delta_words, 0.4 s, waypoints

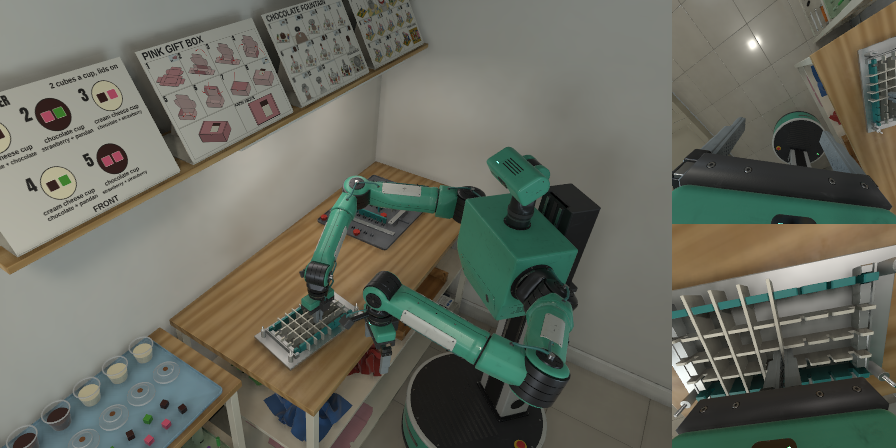R -35 1286 1205, 0 100 1, 71 0 70, 3. L 124 1010 843, 0 100 0, -25 0 97, 110. Base. Camera 1329, 1 59 81, 100 -2 0

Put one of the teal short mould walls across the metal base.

R down 2 open 12 L left 1 B500500500
